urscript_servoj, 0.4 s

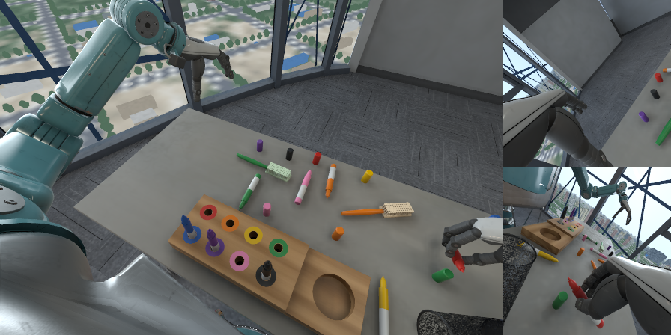R joints 73 47 -71 72 116 -75 -70, 515 -235 70, -16 10 -98, 5 99 10, 12, tips 15 34 124, 21 61 125, 4 60 125. L joints 41 57 -4 104 60 -78 6, 560 410 220, 14 -3 -99, -98 17 -14, 96, tips 15 12 123, 21 -106 124, 4 -106 125. Torso joints 238. Base. Head 32 51. Camera 161 41 537, 53 34 -77, 54 -84 0
servoj([1.2791, 0.8210, -1.2320, 1.2634, 2.0314, -1.3049, -1.2203]) # right
rq_move(224) # right
set_thumb([0.015, 0.034, 0.124]) # right
set_index([0.021, 0.061, 0.125]) # right
set_middle([0.004, 0.060, 0.125]) # right
servoj([0.7164, 0.9915, -0.0778, 1.8114, 1.0509, -1.3648, 0.1025]) # left
rq_move(0) # left
set_thumb([0.015, 0.012, 0.123]) # left
set_index([0.021, -0.106, 0.124]) # left
set_middle([0.004, -0.106, 0.125]) # left
set_torso([0.238])
set_base([0.000, 0.000, 0.0000])
set_head([0.5658, 0.8864])

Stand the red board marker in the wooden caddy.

servoj([1.3040, 0.7535, -1.2714, 1.2395, 2.1589, -1.3745, -0.9661]) # right
rq_move(255) # right
set_thumb([0.016, 0.043, 0.121]) # right
set_index([0.021, 0.055, 0.123]) # right
set_middle([0.004, 0.058, 0.124]) # right
